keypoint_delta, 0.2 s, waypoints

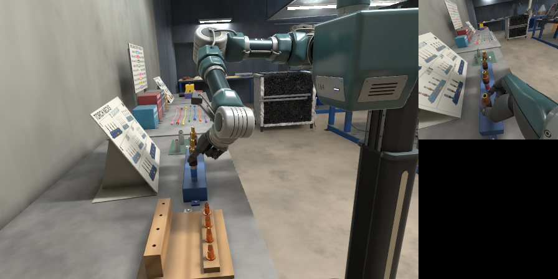R -59 255 691, -66 72 22, 31 -1 95, 9, tips 15 30 124, 15 66 125, 7 44 68, -10 41 60, -21 40 54. Base. Camera 1180, -2 29 96, 100 5 0

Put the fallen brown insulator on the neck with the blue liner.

R499501501502500508497500490t500502499i500498499m500500500r500500500l501500500 B500500500
